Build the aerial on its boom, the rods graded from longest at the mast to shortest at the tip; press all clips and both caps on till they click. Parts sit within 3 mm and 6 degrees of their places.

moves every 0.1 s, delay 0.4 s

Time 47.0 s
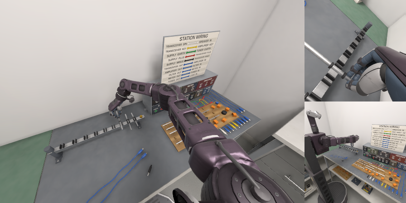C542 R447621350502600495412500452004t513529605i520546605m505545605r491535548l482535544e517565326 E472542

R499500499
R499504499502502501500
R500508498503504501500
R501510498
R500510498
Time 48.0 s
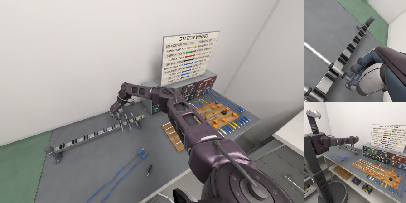C542 R447627351502600497411501454004t513529605i520546605m505545605r491535548l482535544e517569326 E472542

R499505498
R499504499
R499504499
hold
hold
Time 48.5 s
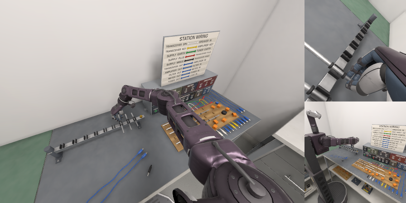C542 R447631351502600497411501454004t513529605i520546605m505545605r491535548l482535544e516571325 E472542

hold
Rt500504499i500498499m500498499
Rt501500500i500499500m500499500
Rt500498500i500502500m500502500
Rt500496500i500504500m500504500
Rt500495500i500508500m500508500r500500502l500500501
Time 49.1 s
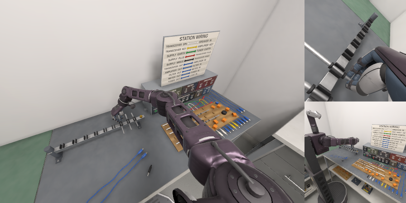C542 R447632351502600497411501454004t513529605i520546605m505545605r491535548l482535544e515572325 E472542

Rt500497500i500506500r500500503
Rt500500499m500504500r500500503l500499504
Rt500501500r500499505
R500495498t500501500r500498503l500500503
R500486498r500499503l500500501
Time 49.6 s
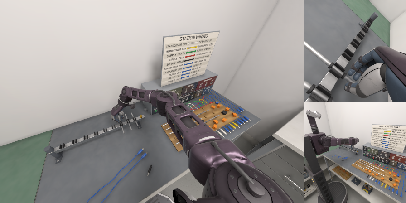C542 R447632351502600497411501454015t513524605i520552606m505552606r491535549l482535544e515572325 E472542

R503476499500501501500l500500501e512485505
R509470499500503501500e522479507
R523474500502509500500t500499500i500501500m500501500l501500501
R541483501503516500500
R554491501503521501500i500501500
